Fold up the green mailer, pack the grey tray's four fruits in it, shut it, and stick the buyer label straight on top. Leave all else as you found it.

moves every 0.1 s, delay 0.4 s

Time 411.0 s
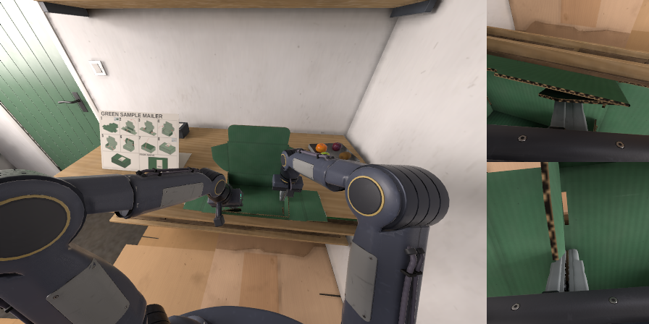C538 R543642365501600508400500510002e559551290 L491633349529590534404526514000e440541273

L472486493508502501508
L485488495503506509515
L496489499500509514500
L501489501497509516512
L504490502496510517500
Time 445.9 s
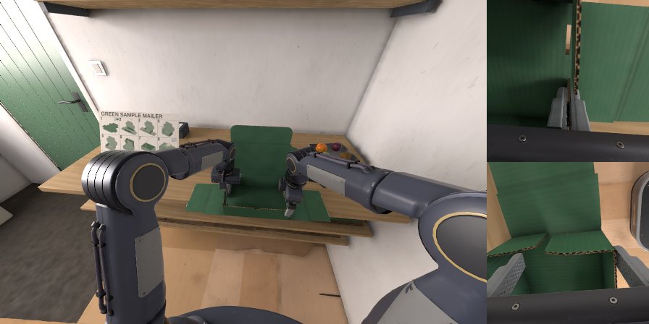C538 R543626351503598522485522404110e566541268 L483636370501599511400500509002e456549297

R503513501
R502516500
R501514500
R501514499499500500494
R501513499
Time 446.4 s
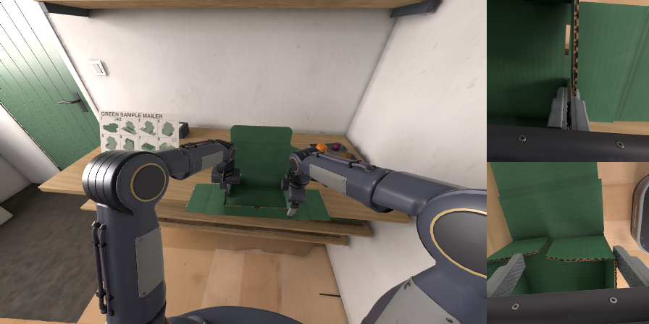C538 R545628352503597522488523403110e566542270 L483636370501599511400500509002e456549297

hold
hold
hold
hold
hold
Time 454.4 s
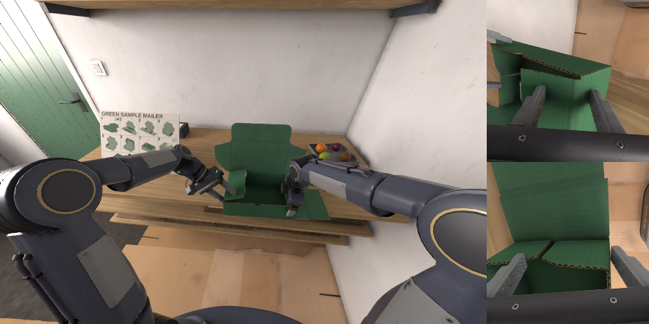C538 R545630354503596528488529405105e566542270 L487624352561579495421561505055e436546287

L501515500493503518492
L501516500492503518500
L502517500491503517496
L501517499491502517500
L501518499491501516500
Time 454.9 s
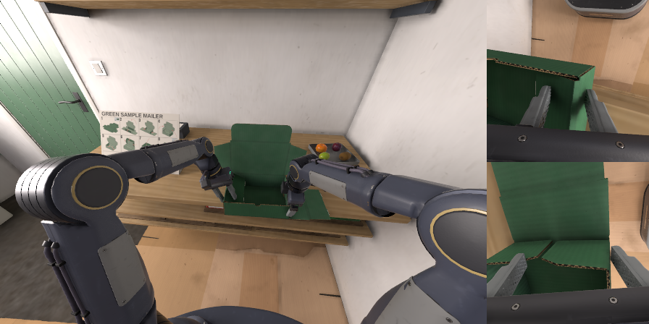C538 R545630354503596529488529405106e567542270 L486628353531594487405532505036e446546292

R502511496 L500515499492501513500
R502508496493500501504 L499512500493501509490
R502505496 L495507500493500504468
R501502496 L495504500493500500500
L495502499495500500500
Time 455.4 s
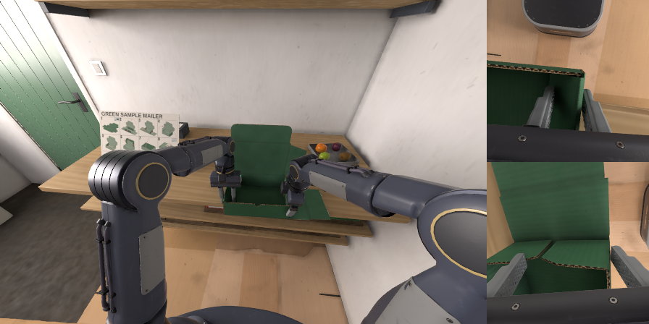C538 R545630354503596528489528405106e566542269 L486634352502596473400503506032e459551301

R501503497496500500500 L497501499
L498499498
L499498498
L499498499
L500498499
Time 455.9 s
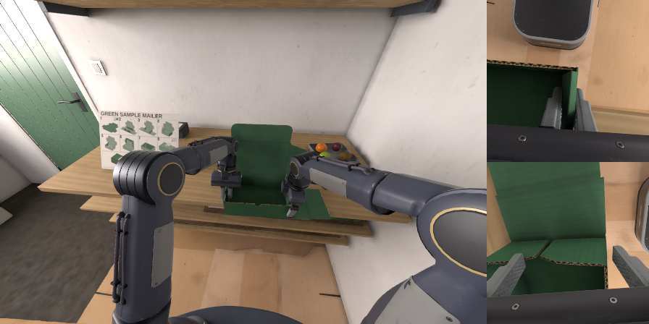C538 R545629353502597525489525404110e566542269 L483634352498594465400500506011e460554304

L500498499
L500498499
hold
L501499499
hold
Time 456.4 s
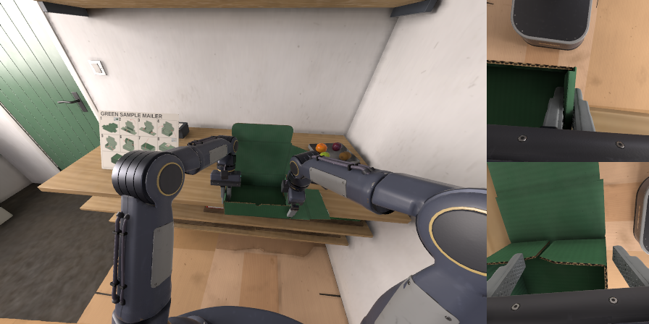C538 R545629353502597524488524404110e566542269 L483633352497594465400499506009e460554303

hold
hold
L501504499500500498507
L501509499
R501504498 L501514499
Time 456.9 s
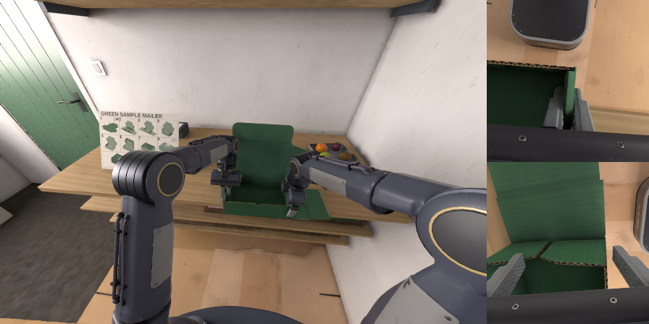C538 R545629353502597524489524404110e566542269 L483633352496593465400498506008e460554303

L502518500
L502522500500500501507
L502523499
L501522498500500499507
L501519498
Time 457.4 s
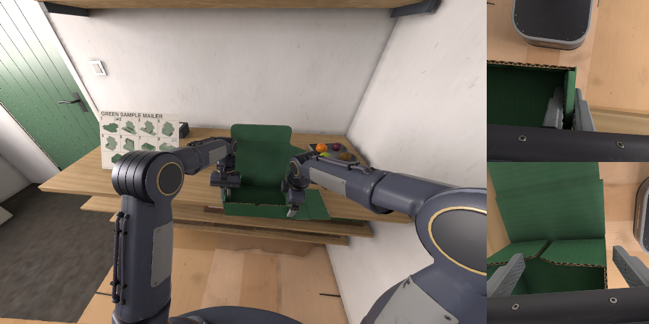C538 R545629353502597524489524404110e566542270 L483636353498594465400500506009e460554305

L501520497498500500500
L501520496
hold
hold
hold
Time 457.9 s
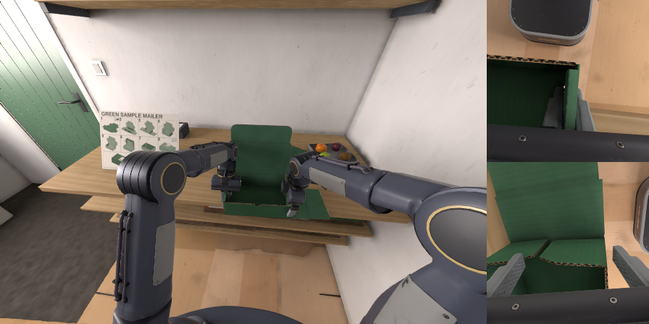C538 R545630353502597524489524404110e566542271 L483641354498595469400500506009e460555306

L501514494494500501504
L501510494493500501490
L501505494
L501499494493500501510
L501494494493500501506
L501490495495500501509
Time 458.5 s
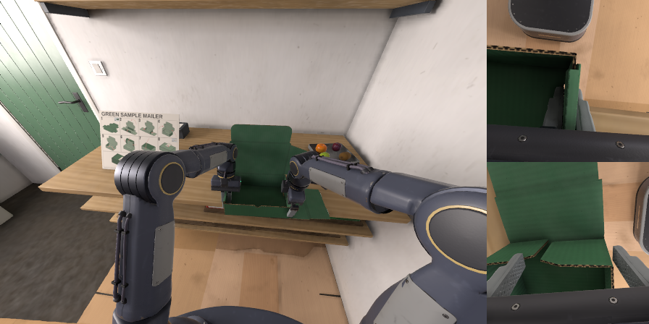C538 R545629353502597524489524404110e566542270 L483641354498595470400500506009e460554305

L501489496
L501491498
L500496499
L500499499499500500482
L501498499
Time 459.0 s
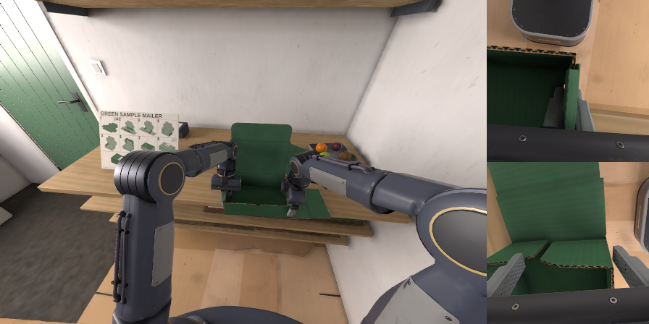C538 R545629353502597524489524404109e566542269 L483638352497594466400499505014e460554304

L501496499
L501496499
L502496500
L502496500500500498500
L502497500
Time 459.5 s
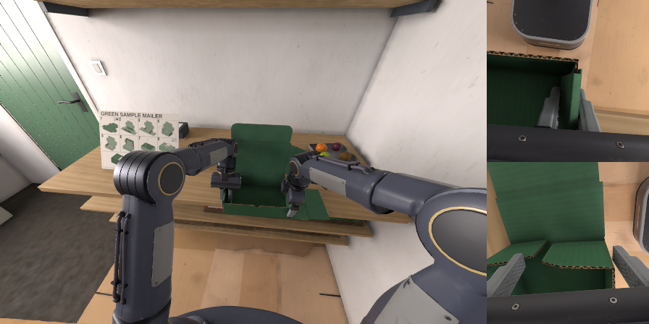C538 R545629352502597524488524404110e566542269 L483636352497593465400499506009e460554304

L502497499
L502497499
L502496499
L502496500
hold
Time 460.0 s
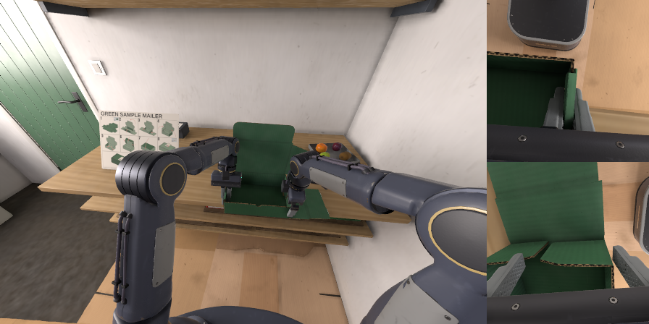C538 R545629353502597524488524404110e566542269 L483634352495593464400497506008e461554304

hold
hold
L503503500501500495507
L503508500
L502514499e495500501
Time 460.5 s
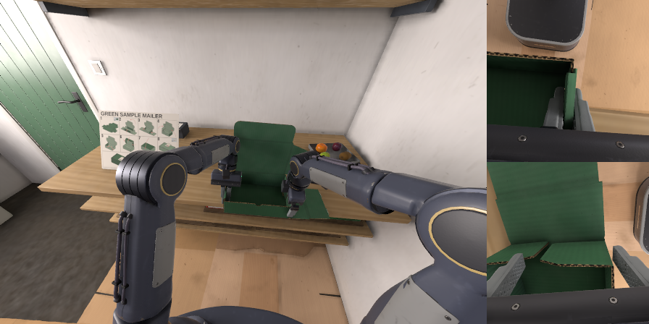C538 R545629353502597524488524404110e566542269 L483633352494593464400496506009e461554304

L501517499
L501517499
L501519499500500501507
L500521499
L500521499
L500521498
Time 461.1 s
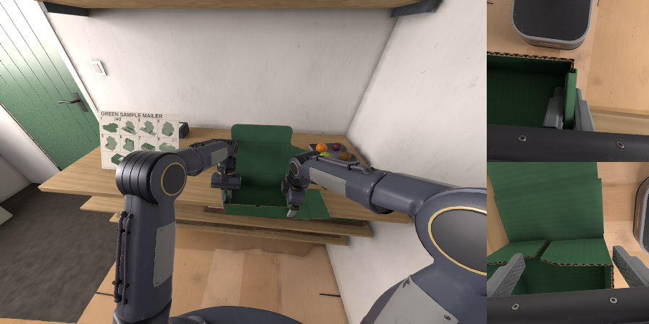C538 R545630353502597524489524404110e566542270 L483637352498594465400500506009e461555305

L500521497
L500520496
hold
hold
L500515494493500501504
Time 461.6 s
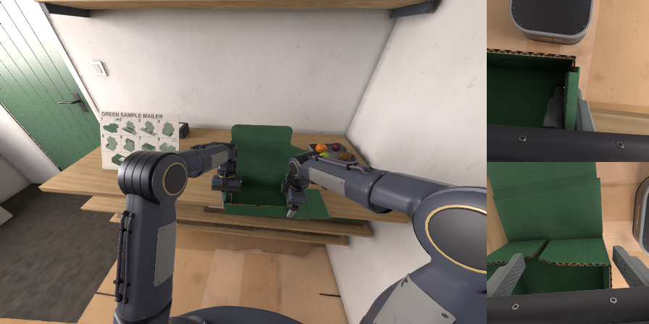C538 R545630353502597524489524404110e566542271 L483641354498595470400500506009e461555305

L500511494493500501490
L500506494
L500500494493500501510
L501494494493500501506
L501489495494500501509
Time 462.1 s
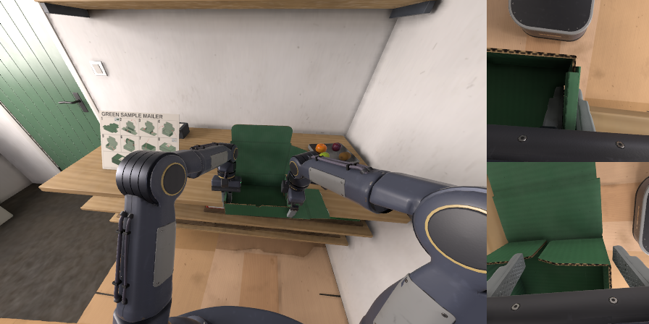C538 R545630353502597524489524404109e566542271 L483641354498596471400500506009e461554305

L500489496
L500491498
hold
L501498499499500500482
L501498498
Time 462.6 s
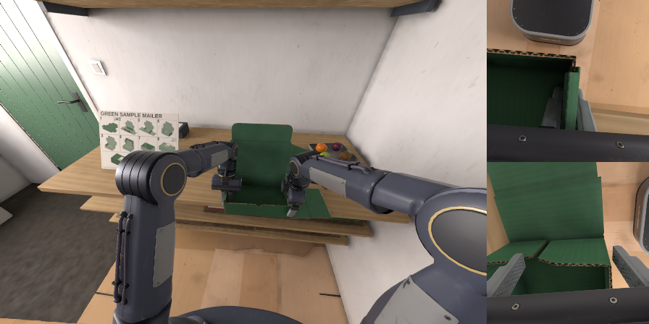C538 R545629352502597524489524404110e566542269 L484638352498594467400500506017e461554304

L500497499
L500496499
L500497499
L502498499
L503497500500500499500
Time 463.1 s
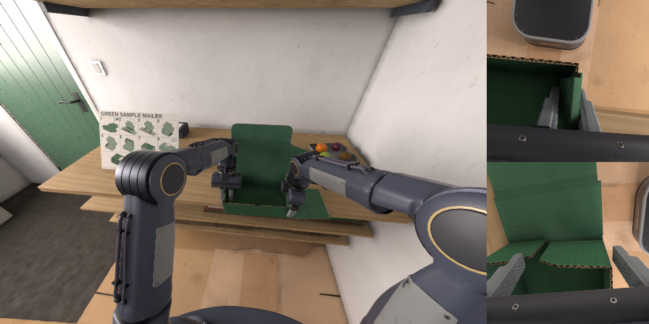C538 R545630352502597524488524404110e566542269 L484635352498594465400500506018e461554304

L502497500
L502497499
L502496499
hold
L502498500
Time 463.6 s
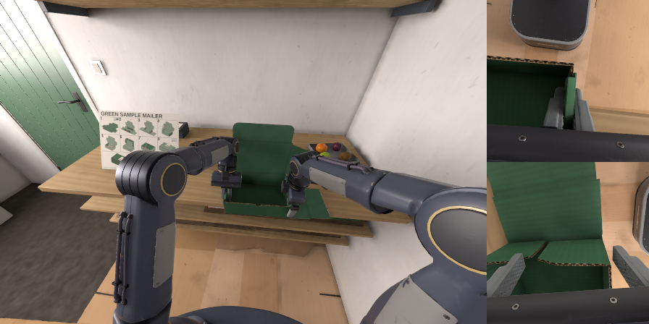C538 R545630352502597524488524404110e566542269 L483634352496593464400498506008e462554304

hold
hold
L502503500501500496507
L502508500
L502514499
L502517499
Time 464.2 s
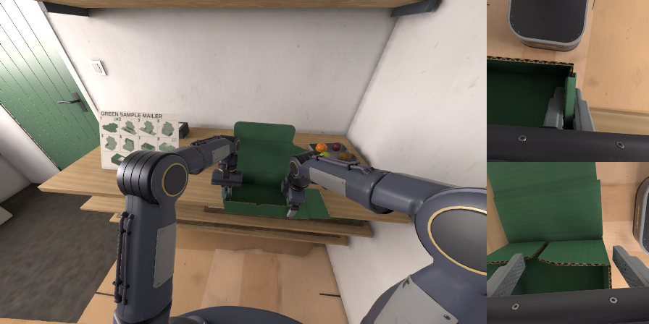C538 R545630352502597524488524404110e566542269 L483633352495593464400497506008e462554304

L501518499
L501521499500500500507
L500522499
L500520498
L500521497
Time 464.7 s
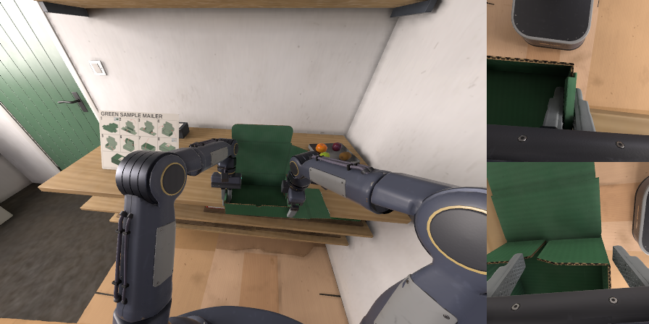C538 R545630353502597523489523403110e566542270 L484637353498594465400500506009e461555305

L500521496496500501507
hold
L500518495493499501507
hold
hold
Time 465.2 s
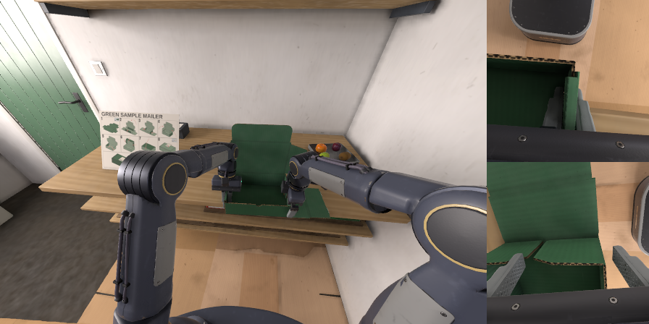C538 R545630353502597523488523403110e566542271 L484641354498595469400500506010e461555305

hold
hold
hold
R503488502 L500517494493500501490
R506475503499499500500
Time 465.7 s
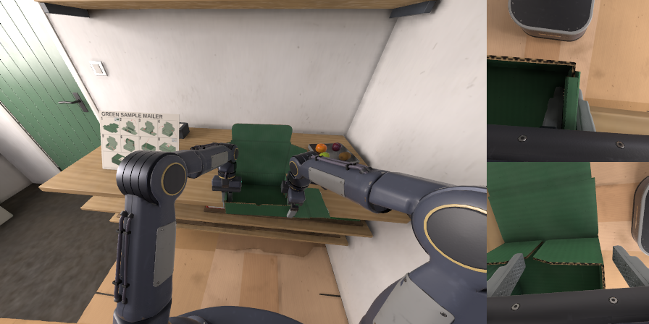C538 R545630353502597523488523403110e566542271 L484641354498596471400500506009e461554305

R507466504
R508469503500499501493
R509481502499501503500 L500514494
R511494500496505506479 L500511494
R514502500494508510500 L500508494
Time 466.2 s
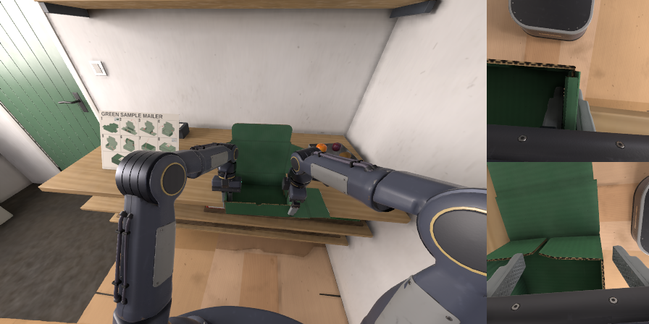C538 R546623353502597522489522403109e567542269 L484641354498596471400500506009e461554305

R516503499493511513475 L500506493
R518503498492512514500 L499505493492501501500
R518502497492511514487 L499505493492502501500
R518502497492511514500 L499506493493503501500
R517503497492511514486 L499507492
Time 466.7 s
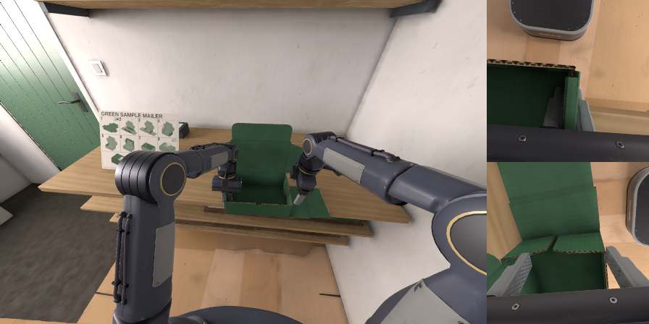C538 R551616354493598517480515403082e571542269 L484641354498596471400500506009e461554304

R517504496492512514500 L499508492493503501500
R517504495492512513490 L499509492
R516505494492512513500 L499511492
R516507494493513513495e503504505 L500514492
R518509491494514512500
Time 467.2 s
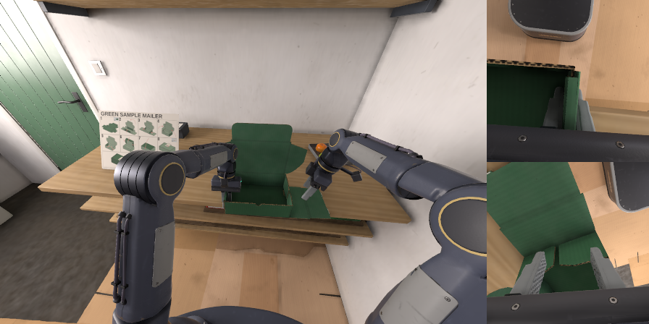C538 R560617352471596506459494409048e576545273 L483641353498596471400500508009e460554304

R518510489494515510495
R518512488494516510500
R517514487494516510495
R516514486494516509500
R516514486493516509495
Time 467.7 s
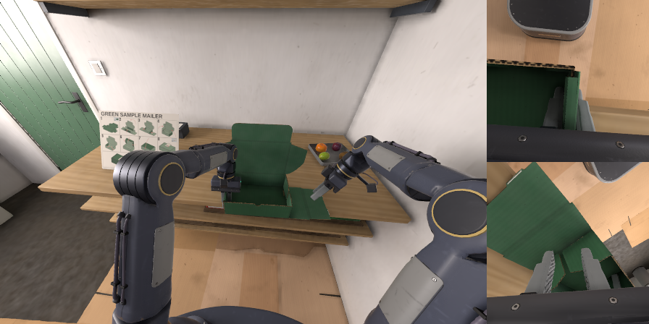C538 R568620349452588504443472422028e579547275 L483641354498596471400501508009e460554304

R517514485493516510500
R517514485494516510495
R517514486494515510500
R517514486494515510496
R517514486494516509500
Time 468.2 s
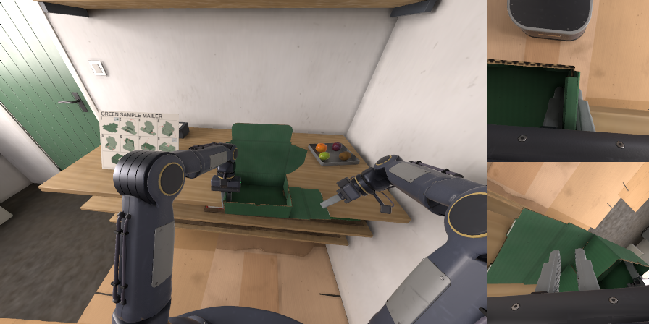C538 R576626343440579510430454445018e584548273 L483641354498596471400501508009e460554304

R517513486494516509500
R516514487494516510500
R516516488494515510492
R513520490497514509500
R510524493502513507500
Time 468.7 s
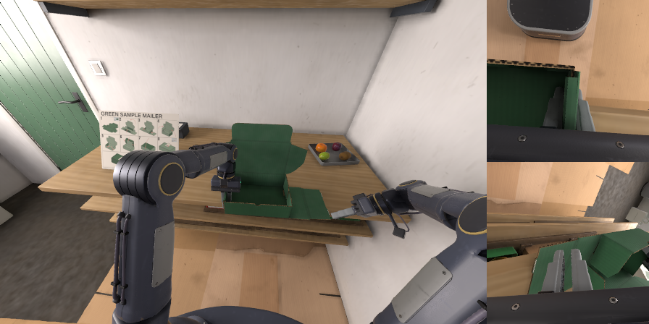C538 R584632336431570521428437472008e588549272 L483641354498596471400501508009e460554304

R504532499509511505500
R497536506514509503500
R490530515514507499500
R486519522512507494500e494497502
R484509527510507492500
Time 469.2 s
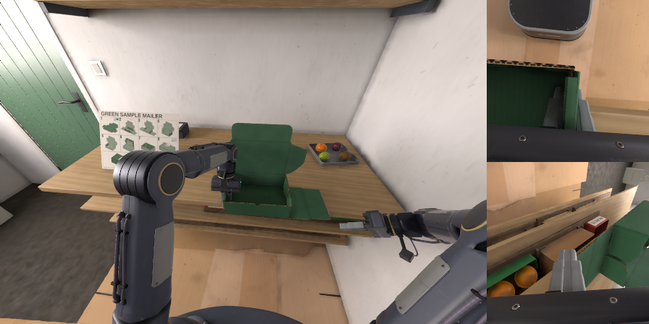C538 R590642331428559536434425492000e594554275 L483641354498596471400501508009e460554304

R484506526509507492500
R491504516
hold
R501501500
hold
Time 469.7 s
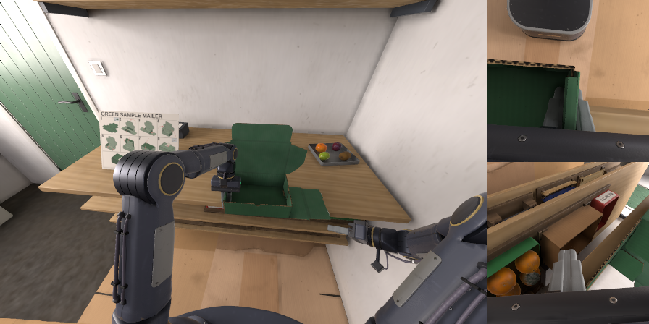C538 R584653341437553557428432484000e595556279 L483641354498596471400501508009e460554304

hold
hold
R501501501
hold
hold
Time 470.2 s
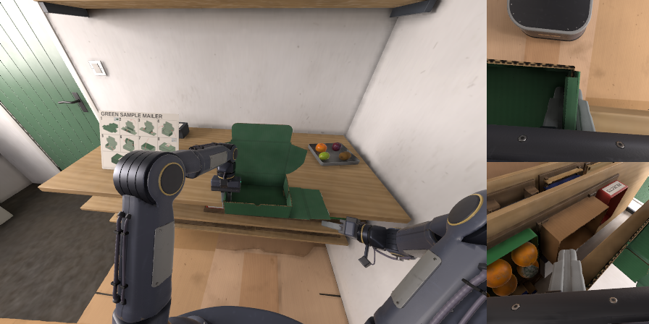C538 R582653343440553560426434484000e595556279 L483641354498596471400501508009e460554304

R500502500
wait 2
R501488500499499500500
R501474500498498500510
R500466500497497502509
R499467500495495504526
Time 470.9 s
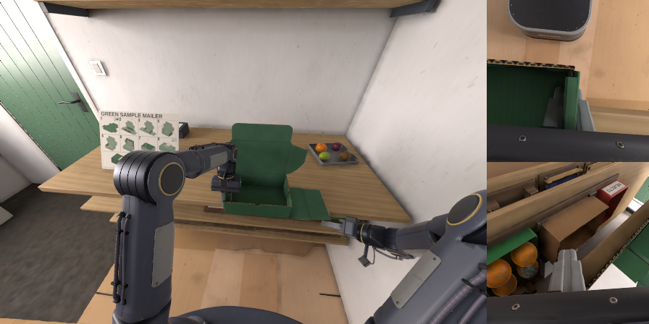C538 R582653344440553560426434484000e595556279 L483641354498596471400501509009e460554304

R497469501492493507500 L499514493493501502500
R494472501489492510540
R492476502487491511535
R491482501487490511540
R490486501487490511540
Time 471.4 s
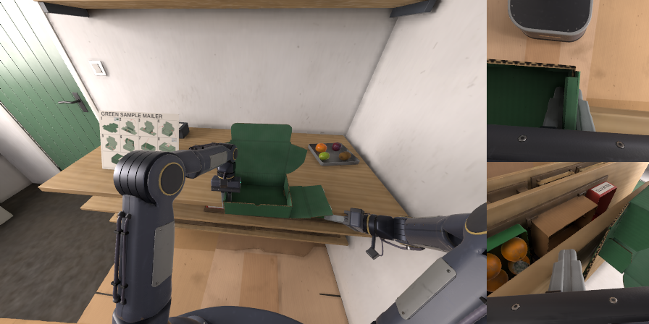C538 R581639344435554553429431484004e590550272 L483641354498596471400501509009e460554305

R487487502486491511540
R481488502486491509529
R475489502487491508519
R470491501488492507500
R467493502490494506495
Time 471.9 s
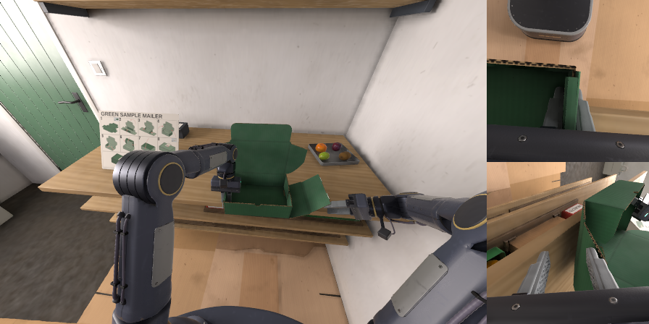C538 R577628344418550529446416492059e590553278 L483641353498595470400501509009e460554304

R467495502495496504500e485494502
R466497503499499502489
R466498502500500499500
R469499502500500495496
R473501502499500489500
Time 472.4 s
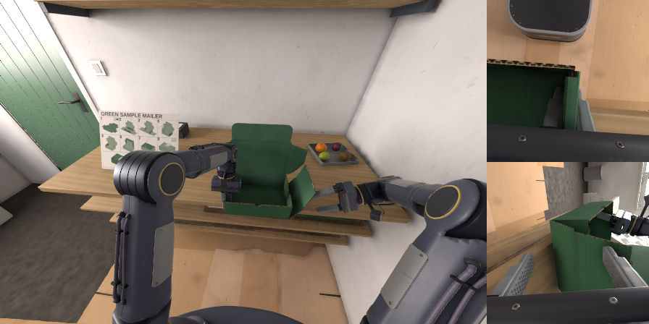C538 R562622345410543508457410503083e587554284 L483641353498595470400500509009e460554304

R478503501498500484495
R485505501498500481500
R490508500499500481495
R494509501499499481500
R496510500498499480494
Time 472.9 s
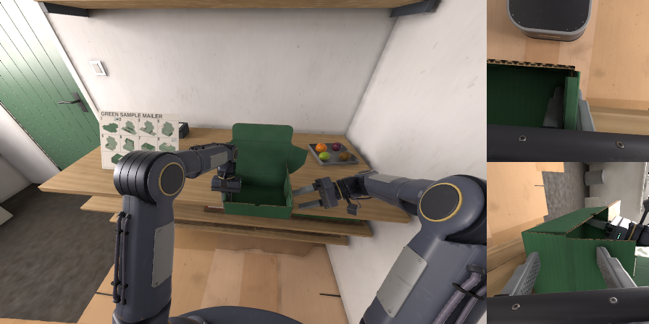C538 R546621347415551507449414504065e580549279 L483641354498596471400500509009e460554304

R497511501497498480500
R500512500495498481494
R501512500494498482500
R502512500494498482493
R503513500492497482500
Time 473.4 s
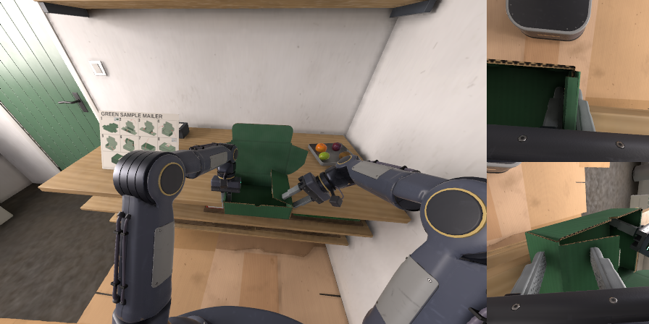C538 R542624347437577504423436506054e573545275 L483641353498596471400500509009e460554304

R503513500491497482493
R504514499489497482500
R502515499489498484497
R504515499489498484500e468510521
R504515499489498484500
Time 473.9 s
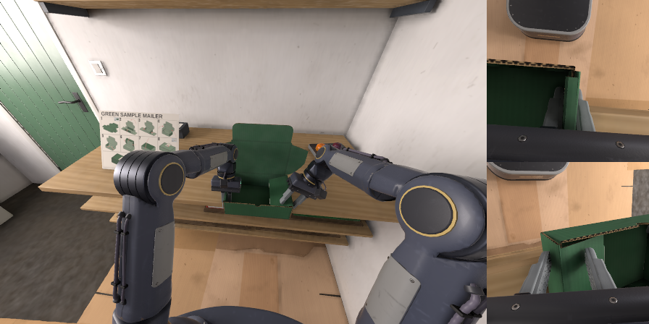C538 R542629347463593492407464508038e564546280 L483641354498596471400500509009e460554305

R504512499490499487500
R505509499492500490467
R508505499493500494500
R509503499493499498500
R510502498
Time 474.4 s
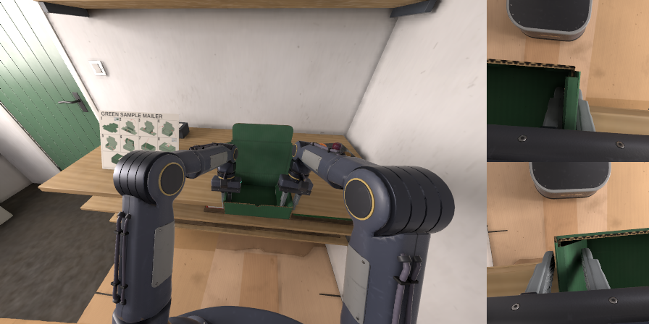C538 R543634347491596474401493508033e552551290 L483641353498596471400501509009e461554304

R508502498
R507501498
R506501498
R505500498
R504500499
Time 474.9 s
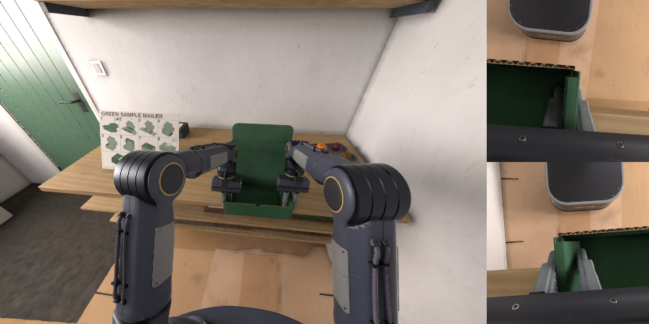C538 R545634347495594465400497507019e551553294 L483641353498596471400501509009e461554304

R502499499
R502499499
R502499499
hold
R502500499500500501500
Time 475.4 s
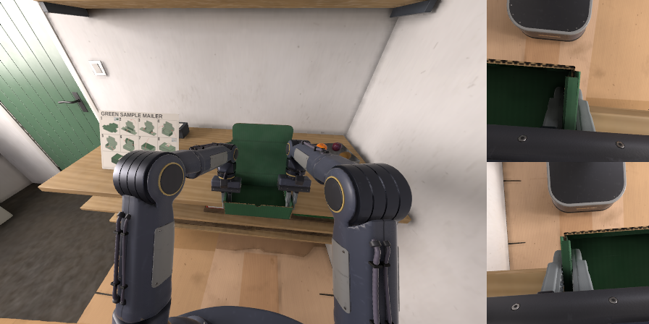C538 R546633347497593464400500508009e550553294 L483641353498596471400501509009e460554304

hold
R502501499500500501507
R502505499
R502509499
R502514499
R502520499500500500507
R502525499499500500507
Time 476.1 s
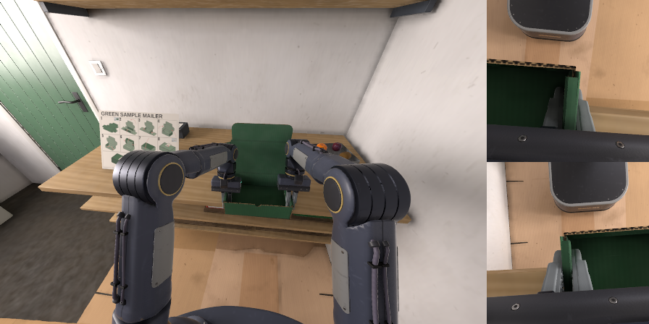C538 R545633347498593464400500508009e550553294 L483641353498596471400501509009e460554304

R502527499
R502523498
R502520498
R501519497
R501520496496499500507
